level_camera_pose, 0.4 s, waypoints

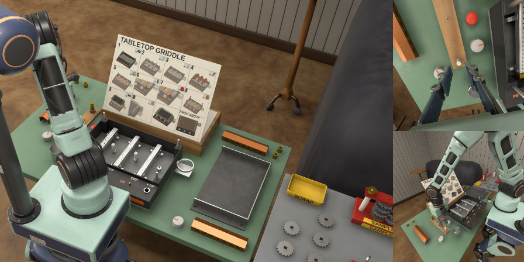R -413 1141 1174, 0 100 -1, 92 -1 -39, 34. Base. Camera 1241, 5 70 71, 100 -8 0
R397785543500600499592499461034 B500500500

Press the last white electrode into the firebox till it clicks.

R397799543500600501592500461034
